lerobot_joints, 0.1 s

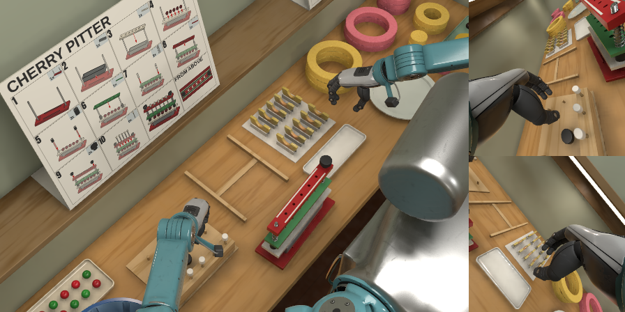R joints 27 91 -45 128 50 -40 42, 397 -353 203, 7 1 -100, 97 23 7, 41, tips 15 19 125, 24 75 125, 7 75 126. L joints 65 44 -86 98 71 -35 -5, 471 117 110, 4 -7 -100, -52 85 -8, 38, tips 15 -20 124, 23 -73 126, 6 -73 125. Torso joints 439. Base. Camera -44 588 1383, 38 -44 -82, -76 -65 0
{"right_j1.pos": 27.3, "right_j2.pos": 90.5, "right_j3.pos": -44.6, "right_j4.pos": 128.2, "right_j5.pos": 50.4, "right_j6.pos": -39.7, "right_j7.pos": 42.2, "right_grip.pos": 43, "right_thumb_x.pos": 15.1, "right_thumb_y.pos": 18.8, "right_thumb_z.pos": 124.5, "right_index_x.pos": 23.7, "right_index_y.pos": 75.0, "right_index_z.pos": 125.4, "right_middle_x.pos": 6.6, "right_middle_y.pos": 74.9, "right_middle_z.pos": 125.5, "left_j1.pos": 64.5, "left_j2.pos": 44.5, "left_j3.pos": -86.4, "left_j4.pos": 97.5, "left_j5.pos": 71.5, "left_j6.pos": -35.5, "left_j7.pos": -5.5, "left_grip.pos": 39, "left_thumb_x.pos": 14.9, "left_thumb_y.pos": -20.5, "left_thumb_z.pos": 124.0, "left_index_x.pos": 23.5, "left_index_y.pos": -73.4, "left_index_z.pos": 125.5, "left_middle_x.pos": 6.4, "left_middle_y.pos": -73.3, "left_middle_z.pos": 125.1, "t1.pos": 438.9, "forward.pos": 0.0, "left.pos": 0.0, "turn_left.pos": 0.0}

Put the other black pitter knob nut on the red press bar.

{"right_j1.pos": 27.3, "right_j2.pos": 90.5, "right_j3.pos": -44.6, "right_j4.pos": 128.1, "right_j5.pos": 50.4, "right_j6.pos": -39.7, "right_j7.pos": 42.2, "right_grip.pos": 44, "right_thumb_x.pos": 15.2, "right_thumb_y.pos": 17.9, "right_thumb_z.pos": 124.5, "right_index_x.pos": 23.7, "right_index_y.pos": 75.5, "right_index_z.pos": 125.3, "right_middle_x.pos": 6.6, "right_middle_y.pos": 75.0, "right_middle_z.pos": 125.5, "left_j1.pos": 61.3, "left_j2.pos": 46.8, "left_j3.pos": -87.0, "left_j4.pos": 92.6, "left_j5.pos": 78.8, "left_j6.pos": -31.1, "left_j7.pos": -17.1, "left_grip.pos": 40, "left_thumb_x.pos": 15.2, "left_thumb_y.pos": -20.4, "left_thumb_z.pos": 124.0, "left_index_x.pos": 23.4, "left_index_y.pos": -73.4, "left_index_z.pos": 125.5, "left_middle_x.pos": 6.5, "left_middle_y.pos": -73.9, "left_middle_z.pos": 125.3, "t1.pos": 438.9, "forward.pos": 0.0, "left.pos": 0.0, "turn_left.pos": 0.0}
